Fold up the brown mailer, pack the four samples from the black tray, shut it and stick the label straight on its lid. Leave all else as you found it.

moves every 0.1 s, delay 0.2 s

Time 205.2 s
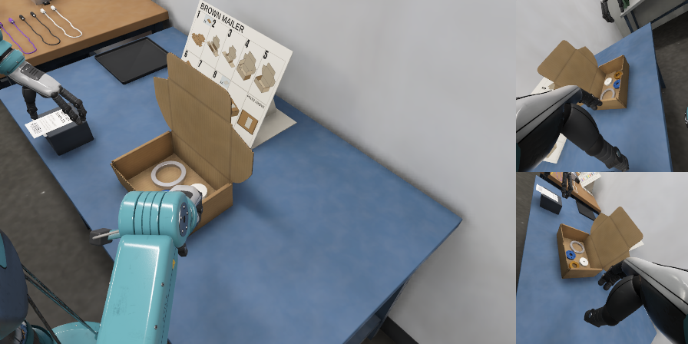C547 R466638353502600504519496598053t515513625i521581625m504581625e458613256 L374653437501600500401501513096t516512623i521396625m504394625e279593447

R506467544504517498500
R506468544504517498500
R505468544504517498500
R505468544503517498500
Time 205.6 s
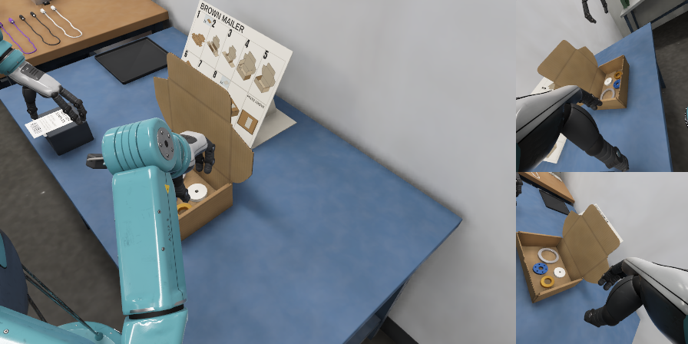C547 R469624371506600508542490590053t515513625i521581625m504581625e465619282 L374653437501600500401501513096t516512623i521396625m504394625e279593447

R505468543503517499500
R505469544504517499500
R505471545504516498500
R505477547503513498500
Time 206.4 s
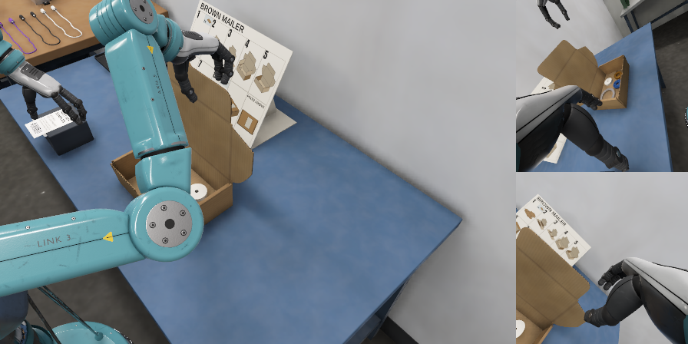C547 R473606408512599511572484567053t515513625i521581625m504581625e463605328 L374653437501600500401501513096t516512623i521396625m504394625e279593447

R504506531
R503504519
R502503508
hold
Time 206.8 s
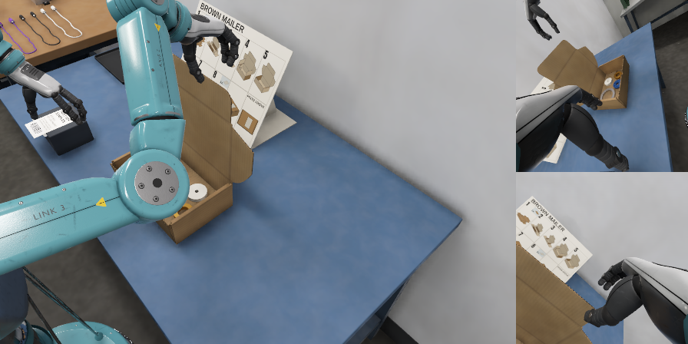C547 R475607422513599511572483567053t515513625i521581625m504581625e458601337 L374653437501600500401501513096t516512623i521396625m504394625e279593447

R501501500500500500500
hold
hold
hold
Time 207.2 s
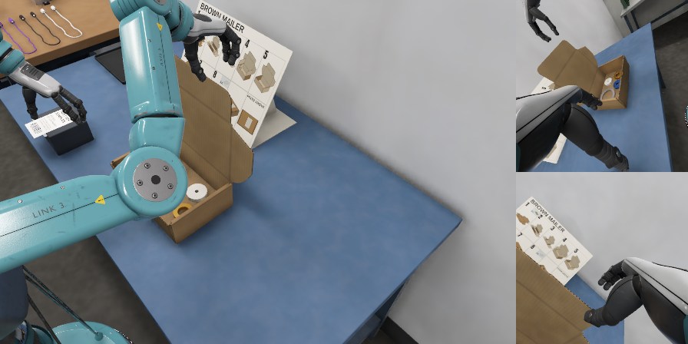C547 R475608422513599512572483567053t515513625i521581625m504581625e458601337 L374653437501600500401501513096t516512623i521396625m504394625e279593447

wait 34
R499508501
R499517501
R499525500
R499527500
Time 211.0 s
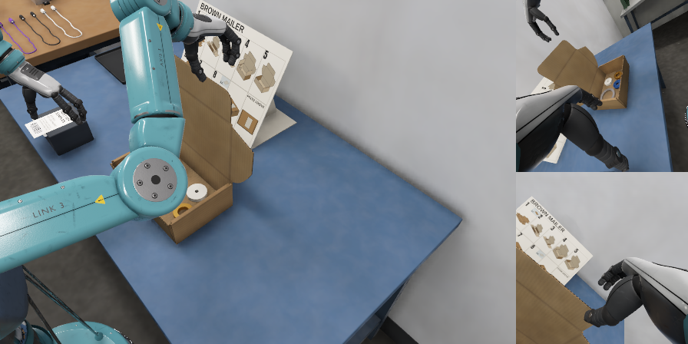C547 R474611422512599511572483567053t515513625i521581625m504581625e458604337 L374653437501600500401501513096t516512623i521396625m504394625e279593447

R499525499
R499518499
R500509499
hold
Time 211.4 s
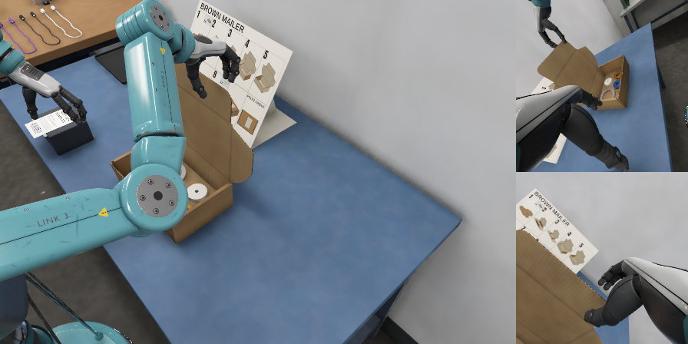C547 R474620422513599512572483567053t515513625i521581625m504581625e457610334 L374653437501600500401501513096t516512623i521396625m504394625e279593447

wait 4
Rt500503500i500498500m500498500
Rt500507500i500495500m500495500
hold
Rt500505500i500495500m500495500
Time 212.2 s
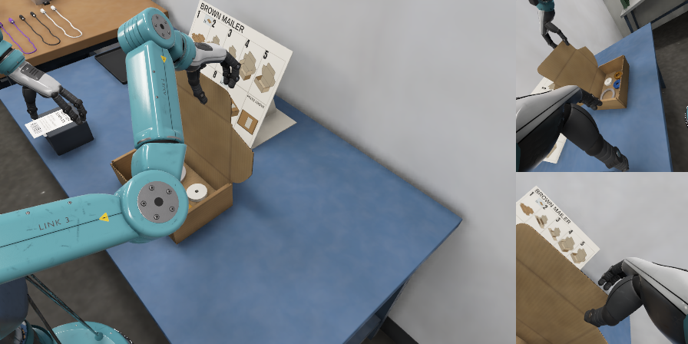C547 R474621422513599512572483567050t515514625i521580625m504580625e457610334 L374653437501600500401501513096t516512623i521396625m504394625e279593447

Rt500505500i500495500m500495500
Rt500505500i500495500m500495500
Rt500505499i500495500m500495500
Rt500505499i500495500m500495500
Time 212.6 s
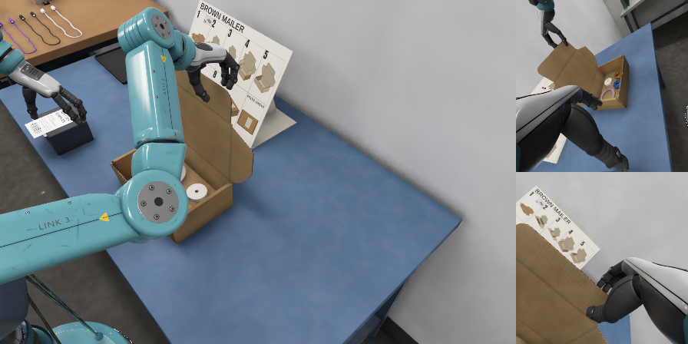C547 R474621422513599512572483567036t515521625i521573625m504573625e457610334 L374653437501600500401501513096t516512623i521396625m504394625e279593447

Rt500505500i500495500m500495500
Ri500495500m500495500
Rt500503500i500495500m500495500
Rt500505500i500495500m500495500
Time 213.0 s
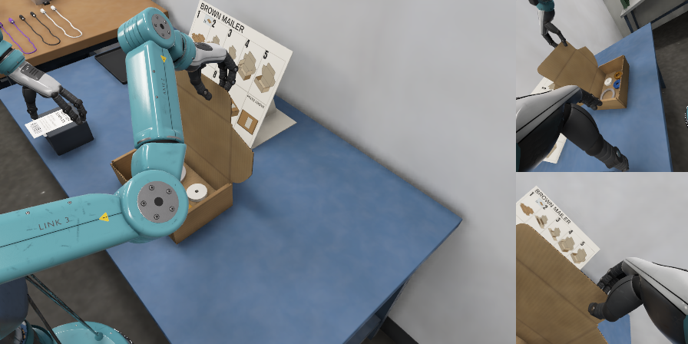C547 R474621422513599512572483567023t515528625i521566625m504566625e457610334 L374653437501600500401501513096t516512623i521396625m504394625e279593447

Ri500495500m500495500
Rt500504500i500495500m500495500
Rt500505500i500494500m500495500
Rt500505500i500494500m500495500
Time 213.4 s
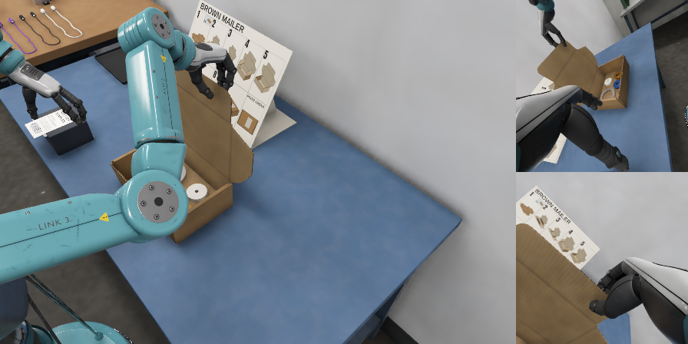C547 R474621422513599512572483567013t515532625i521561626m504560625e457610334 L374653437501600500401501513096t516512623i521396625m504394625e279593447

Rt500505500i500494500m500495500
Rt500505500i500494500m500495500
Rt500505500m500495500
R495500495504500495500t500509497i500493497m500497498
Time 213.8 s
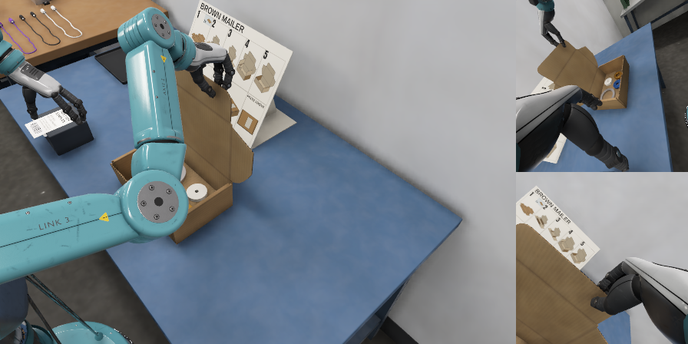C547 R474621422513599512572483567002t515537625i521554626m504554626e457610334 L374653437501600500401501513096t516512623i521396625m504394625e279593447

R488501489509500490500t502520491i499486493m500495496e506516479
R485503486513500486500t504530484i498480489m500492494
R486504487514500485500m501491495
R488506489514500485500t503528486i498479490m501490495
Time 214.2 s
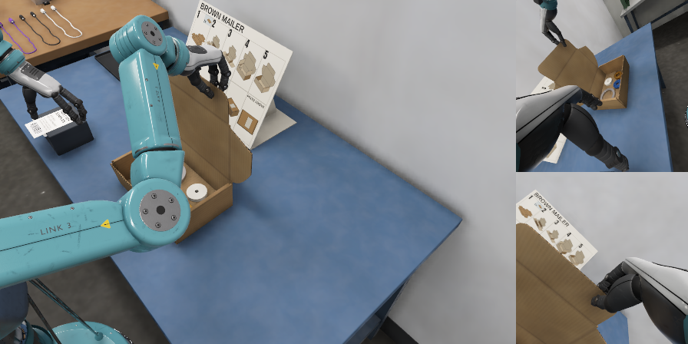C547 R471621419522596520570470565000t515540624i521552625m504553625e459616328 L374653437501600500401501513096t516512623i521396625m504394625e279593447

R490509491513499486500
R492514492513500486500t503527487
R494518494513500485500
R495523495513500485500e493522478
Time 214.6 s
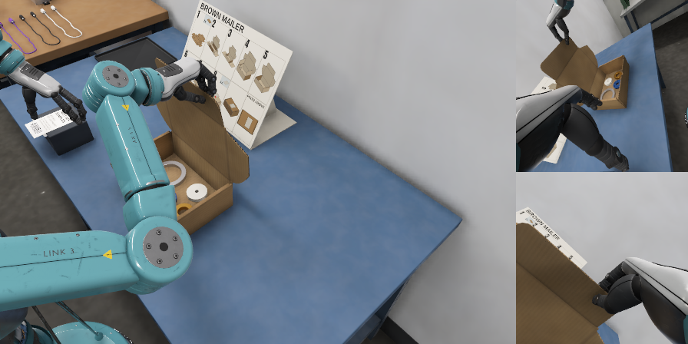C547 R467622415541582539560443556000t515541623i520553626m504553625e458625318 L374653437501600500401501513096t516512623i521396625m504394625e279593447

R497527496513500486500e492521480
R499529498512500486500e489521482
R501530499512501486500e487520486
R502529500513501485500e487517490
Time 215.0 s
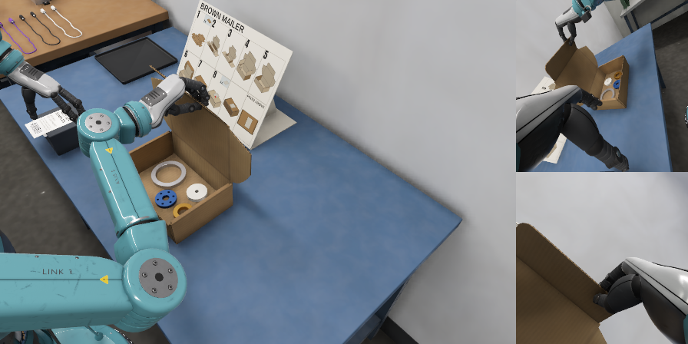C547 R465627414557562554546421542000t515543623i520554626m504554625e455633310 L374653437501600500401501513096t516512623i521396625m504394625e279593447

R503529502513500485500
R505528503512500486500t504528486
R506528505512500486500
R508527506512500486500
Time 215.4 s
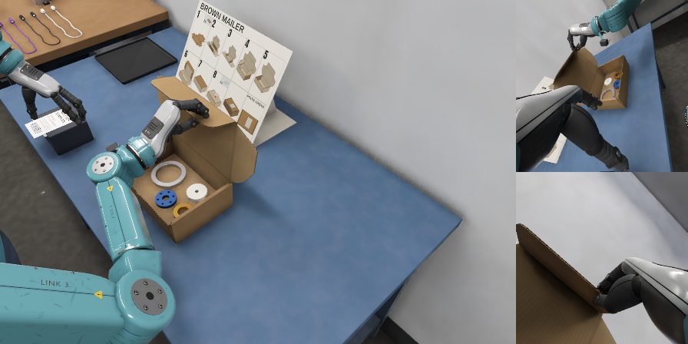C547 R466635414568536564527407524000t515541624i520553626m504554625e450639308 L374653437501600500401501513096t516512623i521396625m504394625e279593447

R508526507511500487500
R506519505507500492500
hold
hold
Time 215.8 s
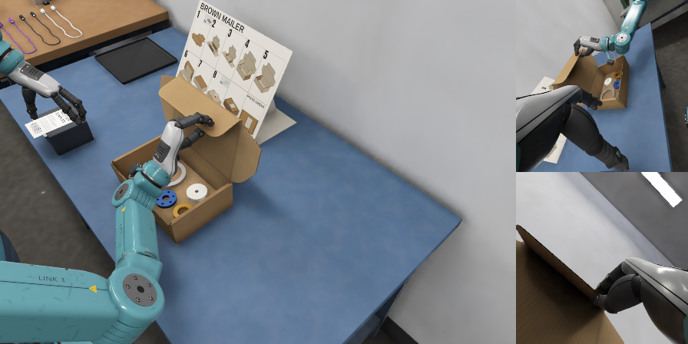C547 R468642416573509568506400506000t515540624i520553626m504554625e445642314 L374653437501600500401501513096t516512623i521396625m504394625e279593447

hold
hold
hold
Ri499479490m500490495
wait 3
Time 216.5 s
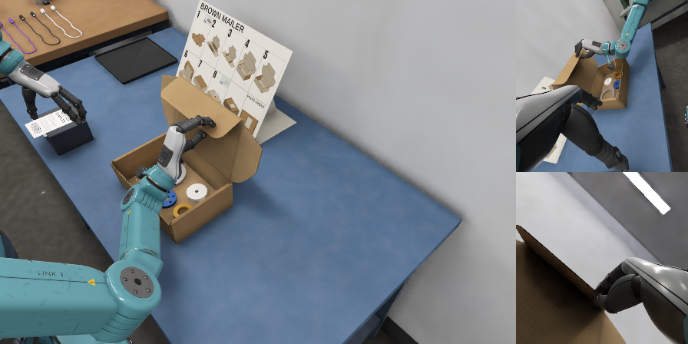C547 R468643417573507568505400504000t515540624i521553626m504555625e445642315 L374653437501600500401501513096t516512623i521396625m504394625e279593447

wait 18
Rt503530484i497478489m502489495
hold
hold
Ri498478490m500490496
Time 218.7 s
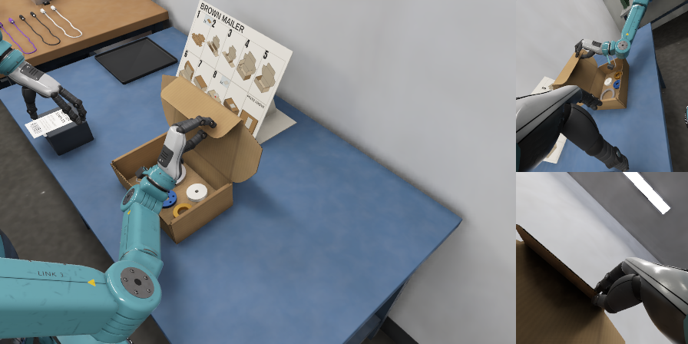C547 R468643416573507568505400504000t516540624i521554626m505555625e445642315 L374653437501600500401501513096t516512623i521396625m504394625e279593447

hold
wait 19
Rt502522490i498484493m500493497 L504500505497497499500t500491502i500504501m500503500
Rt500507498i499495498m500498499 L509500510493494499500t500485502i500509501m500509500
Rt500499500i499501500m500501500 L512500514491492498500t500484501i500510500m500512500
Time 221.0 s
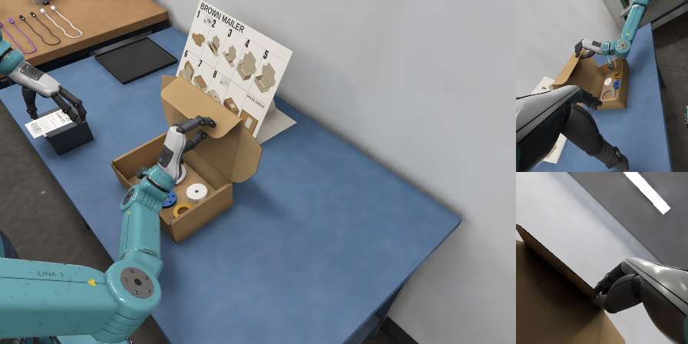C547 R468643416573507568505400504000t516541624i522554626m504555626e445642314 L374653437501600499401501512096t516512623i521396625m504394625e279593447

R498506500t499499500i499501500m500501500 L513499516490491498500t499488500i500508499m500512500
R492501491t500498500i500501500m500501500 L514499517489489497500t499489500i500508499m500512500
R486497482499500502500i500501499m500501499 L516499518488488497500t500487500i500511500m500512500
R487495472499498508500t500494500i500506499m500505499e510501469 L516500518487488497500t500493500i500512500m500512500
